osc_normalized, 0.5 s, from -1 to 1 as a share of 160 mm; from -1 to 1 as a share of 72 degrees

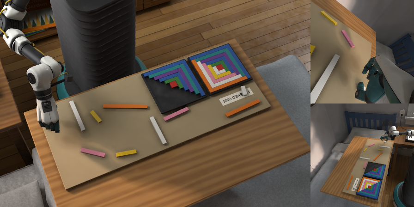R 444 -462 46, 0 0 -100, 93 -36 0, 13, tips 17 27 107, 18 67 108, 6 43 74, -10 40 66, -21 39 60. Base. Camera 1276 -671 1563, -39 33 -86, 59 81 4

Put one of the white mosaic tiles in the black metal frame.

[0.000, -0.002, -0.001, 0.000, 0.000, 0.000, 0.74, 0.000, 0.000, 0.000, 0.000, 0.000, 0.000, 0.000, 0.000, 0.000, 0.000, 0.000, 0.000, 0.000, 0.000, 0.000, 0.000, 0.001, -0.031]
